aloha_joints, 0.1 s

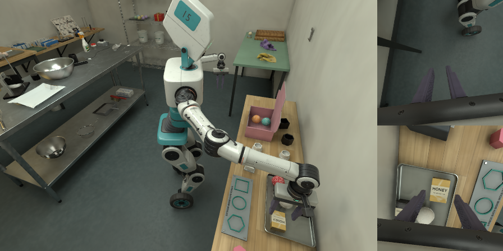R joints 103 72 -109 48 -82 88 -97, 429 -672 90, 0 0 -100, -95 30 0, 73. L joints -14 71 20 103 85 -98 -82, 341 472 29, 0 -21 -98, -100 -1 0, 30. Torso joints 335. Base. Camera 70 -1004 852, -1 76 -65, 100 -1 -3
[-0.249, 1.232, 0.357, 1.795, 1.480, -1.709, -1.435, 0.23, 1.796, 1.251, -1.903, 0.835, -1.435, 1.527, -1.693, 0.57, 0.335, 0.000, 0.000, 0.000]

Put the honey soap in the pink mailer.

[-0.248, 1.233, 0.356, 1.794, 1.481, -1.709, -1.436, 0.23, 1.732, 1.274, -1.907, 0.881, -1.423, 1.459, -1.679, 0.57, 0.335, 0.000, 0.000, 0.000]
